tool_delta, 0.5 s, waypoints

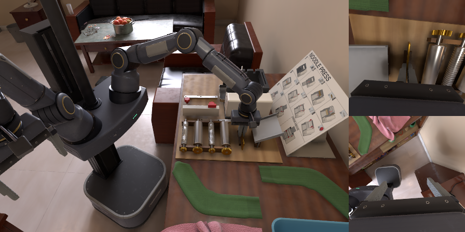R -316 391 255, 0 100 0, -52 0 -86, 110. L 251 738 638, 0 100 0, -100 0 9, 4. Base. Camera 786, -4 69 72, 100 6 0

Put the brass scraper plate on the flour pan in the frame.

R500500500500500500500 L426493338500500500496 B500500500
